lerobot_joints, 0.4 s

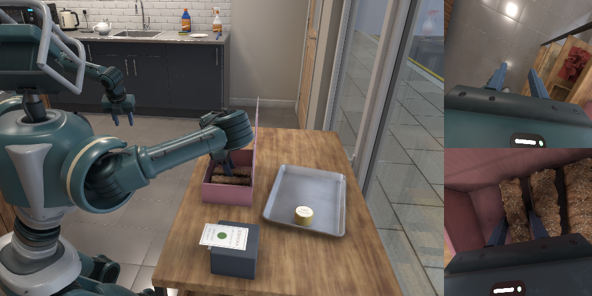R joints 112 39 -123 101 84 -78 -59, 505 -258 28, 18 -30 -94, -88 -48 -2, 44. L joints 125 41 -108 123 97 -91 -63, 398 179 149, 26 23 -94, 63 -77 -1, 44. Torso joints 330. Base. Camera -291 -811 662, 70 53 -48, 60 -80 0
{"right_j1.pos": 111.6, "right_j2.pos": 39.4, "right_j3.pos": -123.1, "right_j4.pos": 100.9, "right_j5.pos": 84.5, "right_j6.pos": -77.9, "right_j7.pos": -59.0, "right_grip.pos": 40, "left_j1.pos": 125.3, "left_j2.pos": 40.7, "left_j3.pos": -108.4, "left_j4.pos": 123.2, "left_j5.pos": 97.4, "left_j6.pos": -90.6, "left_j7.pos": -63.3, "left_grip.pos": 40, "t1.pos": 330.1, "forward.pos": 0.0, "left.pos": 0.0, "turn_left.pos": 0.0}

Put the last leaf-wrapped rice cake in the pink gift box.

{"right_j1.pos": 113.3, "right_j2.pos": 39.9, "right_j3.pos": -122.1, "right_j4.pos": 101.2, "right_j5.pos": 86.0, "right_j6.pos": -79.7, "right_j7.pos": -60.0, "right_grip.pos": 40, "left_j1.pos": 125.3, "left_j2.pos": 40.7, "left_j3.pos": -108.4, "left_j4.pos": 123.2, "left_j5.pos": 97.4, "left_j6.pos": -90.6, "left_j7.pos": -63.3, "left_grip.pos": 40, "t1.pos": 330.2, "forward.pos": 0.0, "left.pos": 0.1, "turn_left.pos": 0.0}
